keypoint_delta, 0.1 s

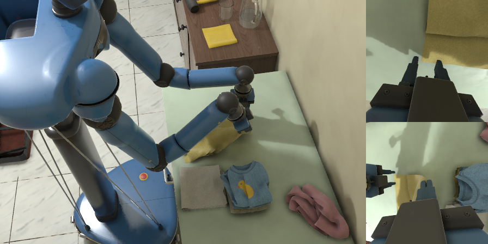R 186 1196 828, 39 90 18, 23 10 -97, 2. L 187 1332 1013, 1 100 0, -100 1 -3, 39. Base. Camera 2172, -4 81 58, 100 5 0

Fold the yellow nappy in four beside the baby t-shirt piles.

R500500500501500496499500505 L503512499497500498497501500 B500500500
